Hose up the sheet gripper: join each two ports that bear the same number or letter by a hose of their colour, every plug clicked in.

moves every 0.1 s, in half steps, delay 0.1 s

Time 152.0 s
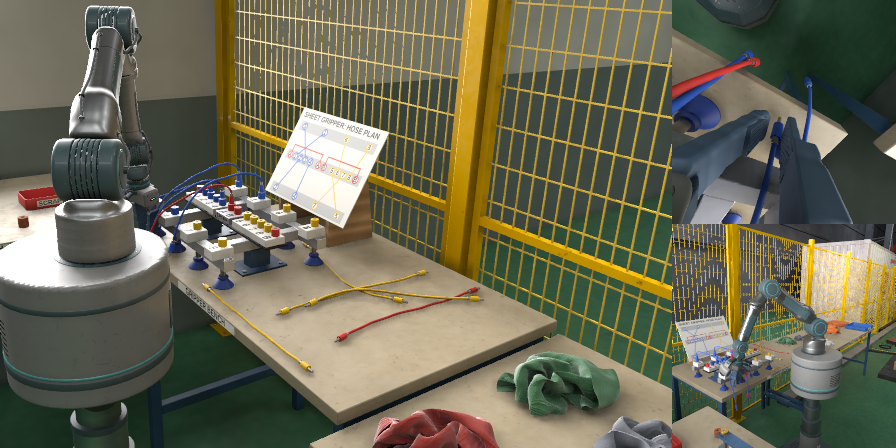C520 R364676707503599517422492562019e370528654

hold
hold
hold
hold
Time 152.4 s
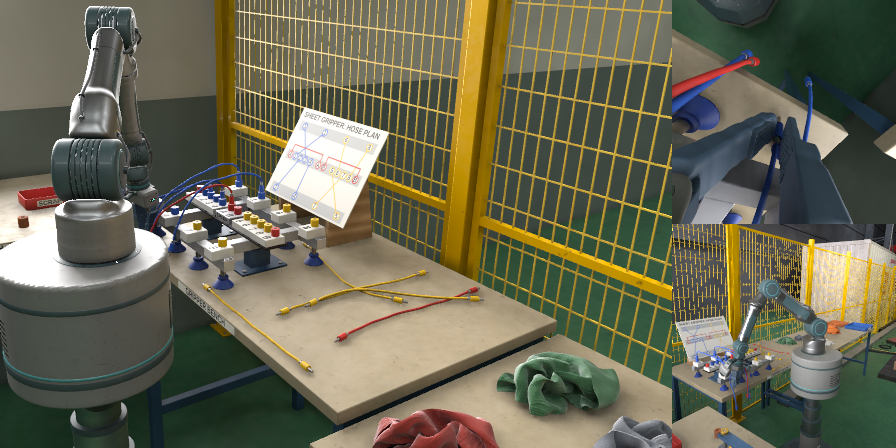C520 R364676707503598517422491562011e370528654

hold
hold
R518484504
R516448501490508510500
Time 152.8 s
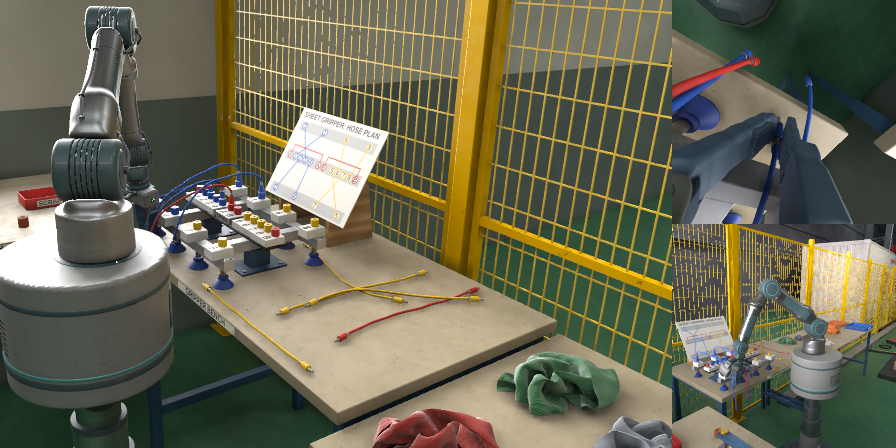C520 R364676707503598517422491562011e370528654

R505400496491508519500
R498356494495508528500
R506344498499498530500
R515358504506480525500
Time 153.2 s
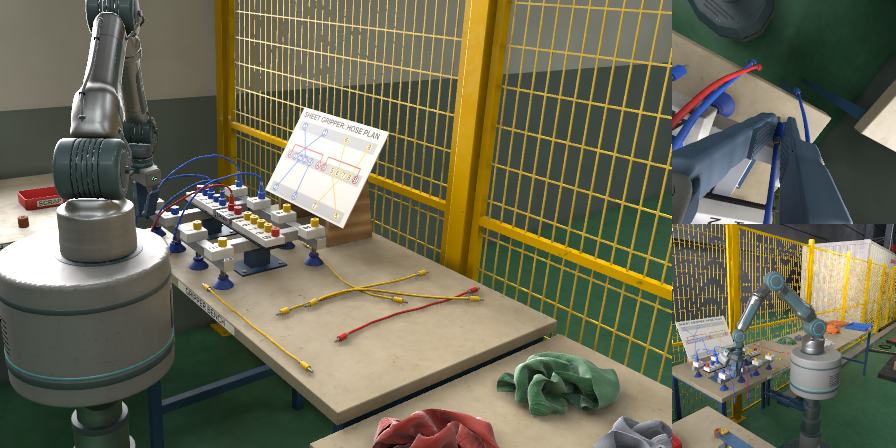C520 R365657706493599512425487565011e373518645

R538376519518460514500
R563394529525448507500
R586420534529440499500
R600442536533436494500
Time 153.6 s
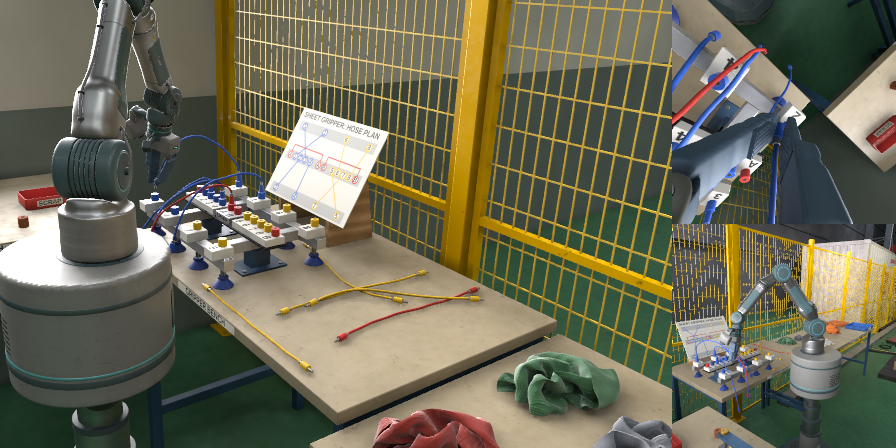C520 R374634710480596520412474538011e382505631

R606462535532436487500
R612476533533436481500
R615498526530436476500
R614518522529438475500
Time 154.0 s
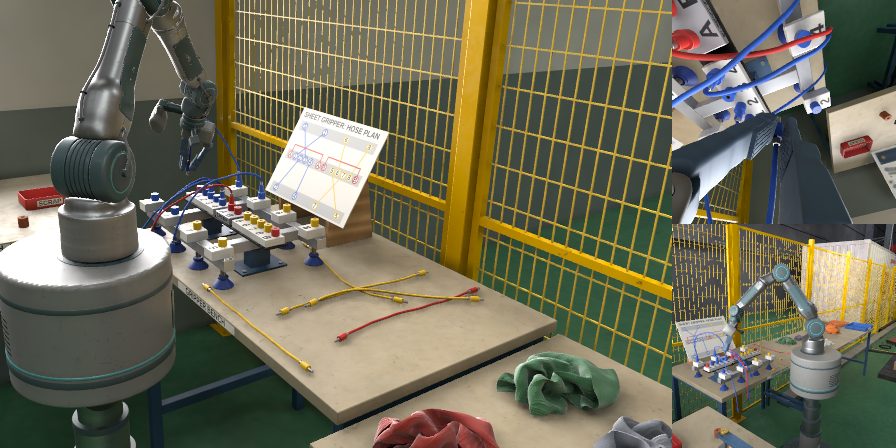C520 R396628718477592531403479490011e393505628

R591542511518452477500
R561556503510470483500
R523552505
R500538510
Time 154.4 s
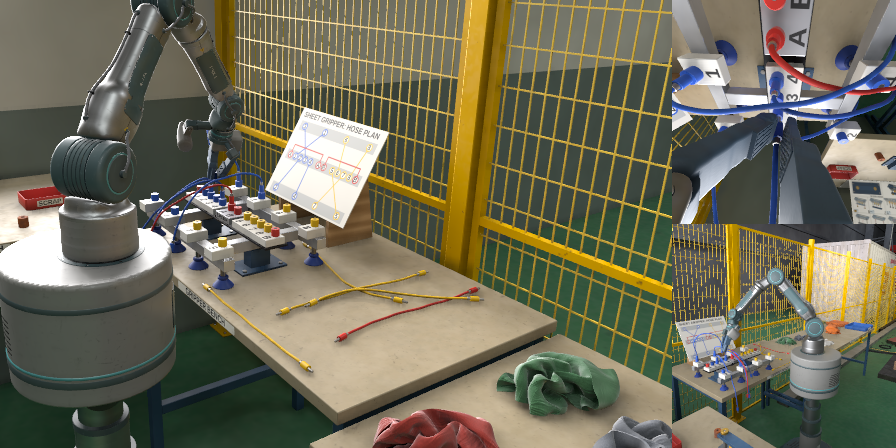C520 R412636721478591535408493461010e402510633

R492518506
hold
R498498497
hold
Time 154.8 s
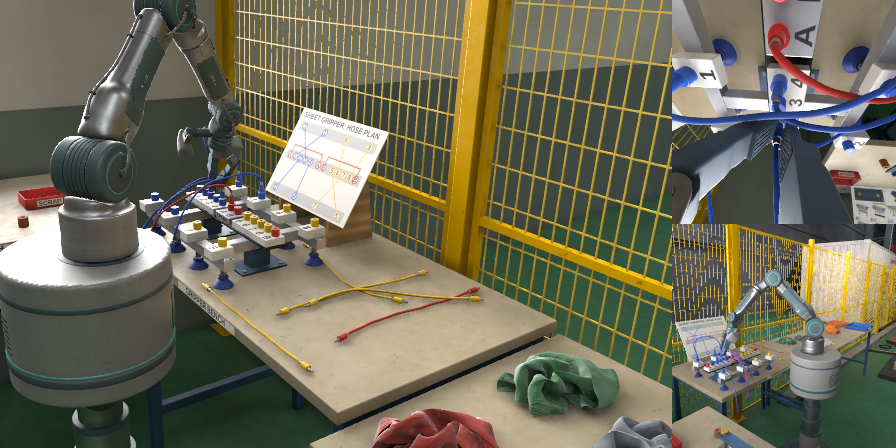C520 R412641722479591535408495460010e403513637

R499498498
hold
hold
R500496497
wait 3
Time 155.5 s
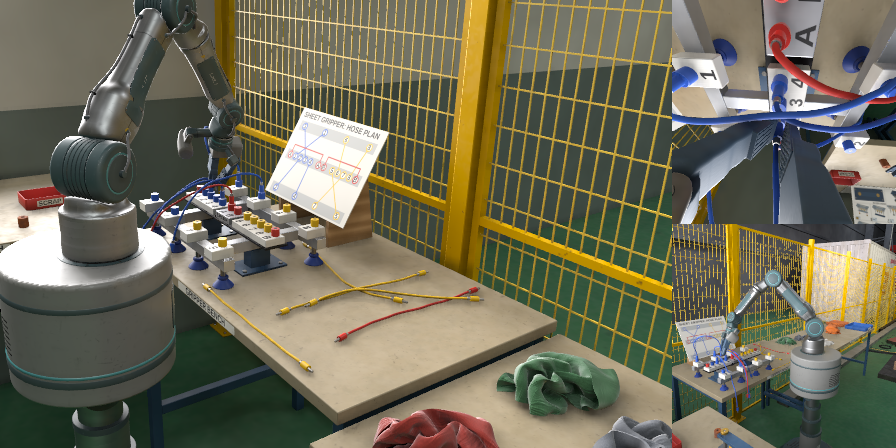C520 R412641723479591535408494460010e403513637

R500508497
R503516498
R503518498
R500512497
R498508497
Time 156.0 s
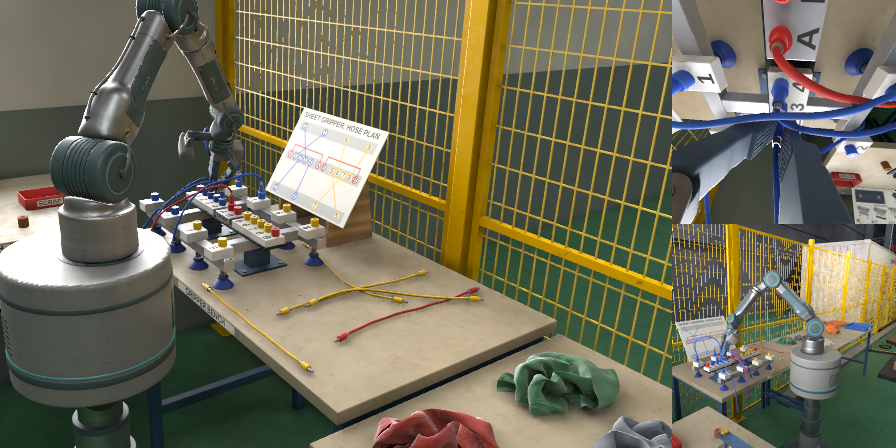C520 R413643723479591535408494460010e404515638

R498508497
R498512497
R499516498
hold
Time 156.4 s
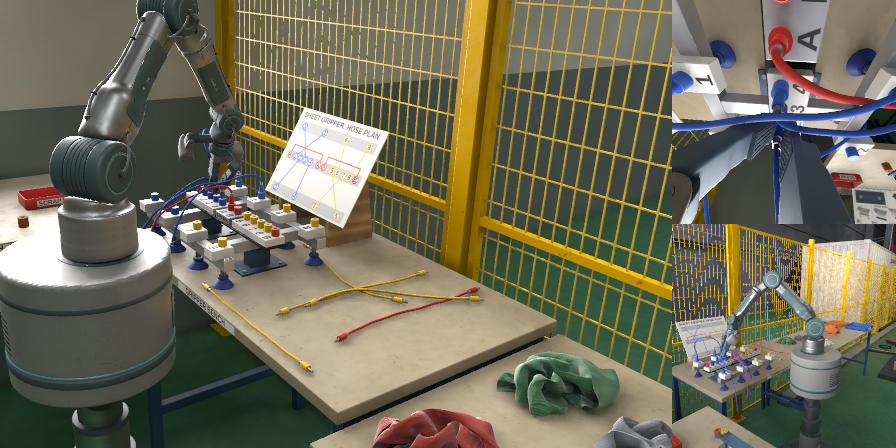C520 R413645723479591536408495460010e404516639

hold
R499508498
R499502496
hold
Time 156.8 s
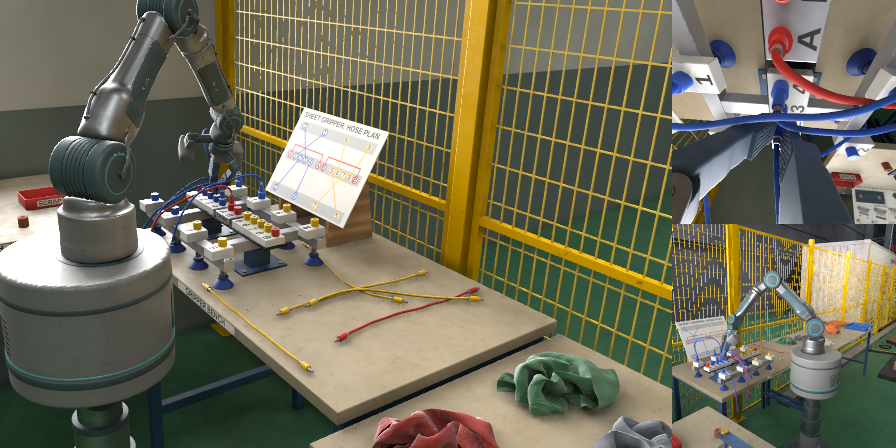C520 R413645723479591536408495460010e404516639

hold
R498498497
R499494496
hold
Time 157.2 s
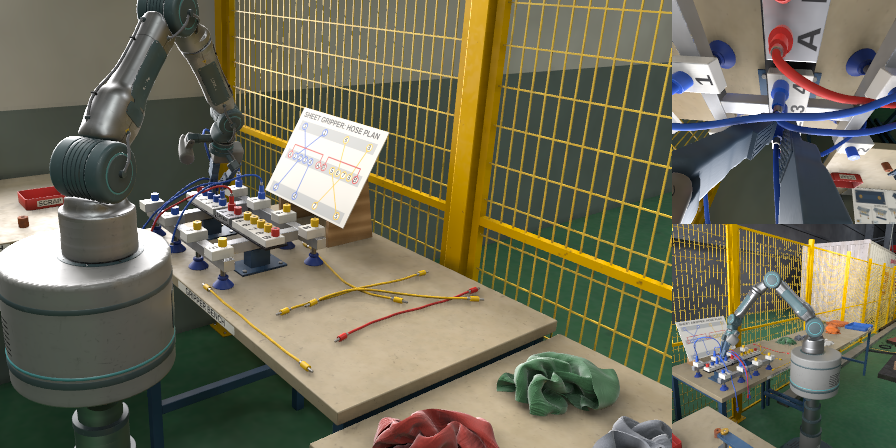C520 R413645723479591535408495460010e404515639

R501494494
R501498494
R499500496
R499504496
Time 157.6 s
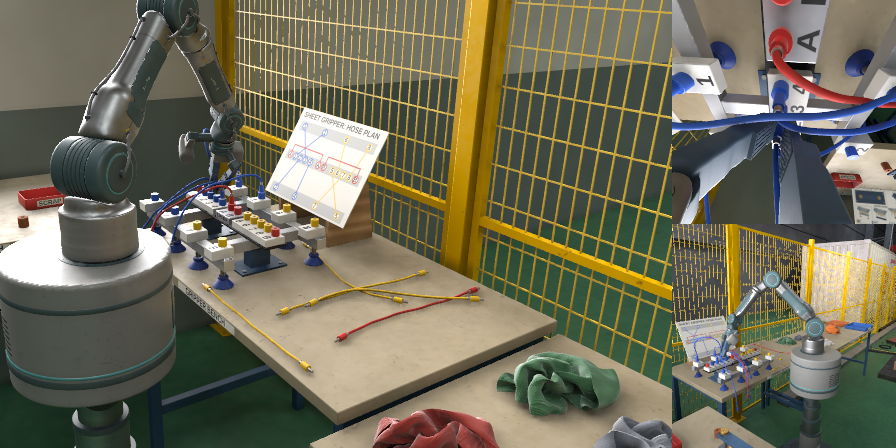C520 R413644722479591535408494460010e404515638

R498508497
R499508498
R500510497
R500508497
